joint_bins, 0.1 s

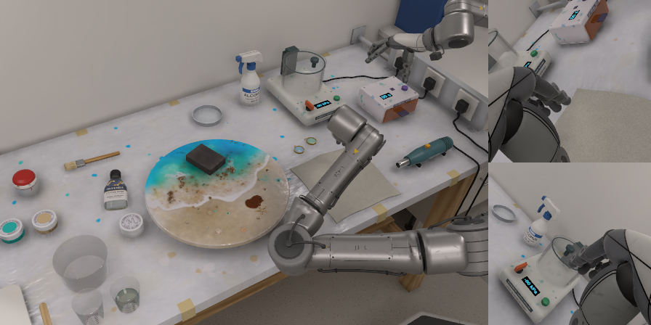R joints 102 55 -68 94 -103 65 -135, 660 -34 260, 21 9 -97, 90 37 23, 104, tips 9 -10 133, 25 112 135, 6 113 135, -11 113 131. L joints 48 62 -27 134 78 -81 33, 541 181 99, -7 -6 -100, -75 66 1, 104, tips 9 10 133, 25 -112 135, 7 -113 135, -11 -113 131. Torso joints 596. Camera -196 1005 1084, 61 -39 -70, -51 -86 3

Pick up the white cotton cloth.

128 128 128 128 128 128 128 255 128 128 128 128 128 128 128 128 128 128 128 128 123 127 127 129 125 132 124 255 128 128 128 128 128 128 128 128 128 128 128 128 128
